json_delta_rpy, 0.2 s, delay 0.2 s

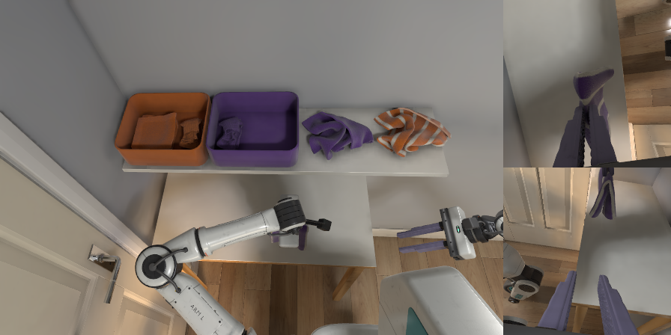R 399 -132 940, 0 77 -64, 100 0 0, 32. L 423 198 973, 26 0 -97, -97 1 -26, 8. Base. Camera 61 202 1923, 51 11 -86, 6 -99 -8

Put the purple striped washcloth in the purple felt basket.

{"right": {"position": {"x": 0.6, "y": 7.6, "z": -2.7}, "rotation": {"roll": 4.8, "pitch": -0.2, "yaw": 0.0}}, "left": {"grip": 0.05}}
